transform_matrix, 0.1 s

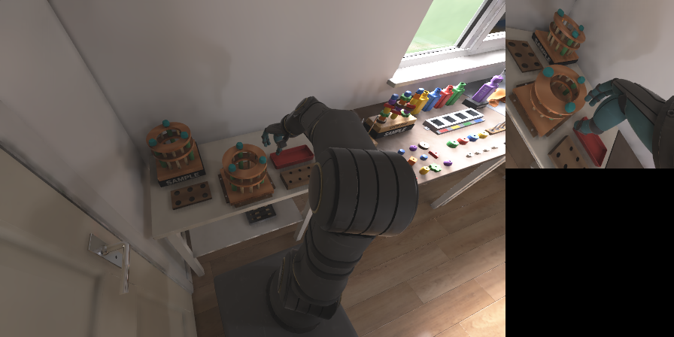R 455 -99 262, 0 0 -100, 96 29 0, 39, tips 12 13 105, 20 65 105, 6 65 105. Base. Camera 12 132 743, 61 -22 -76, -34 -94 0
matrix: -0.285 0.958 0.001 0.455 0.958 0.285 0.003 -0.099 0.002 0.002 -1.000 0.262; gripper: 0.039; thumb: 0.012 0.013 0.105; index: 0.020 0.065 0.105; middle: 0.006 0.065 0.105
base: 0.000 0.000 0.000

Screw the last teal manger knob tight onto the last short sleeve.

matrix: -0.298 0.955 -0.001 0.450 0.955 0.298 0.002 -0.113 0.002 0.000 -1.000 0.267; gripper: 0.040; thumb: 0.012 0.013 0.104; index: 0.020 0.066 0.105; middle: 0.005 0.066 0.105
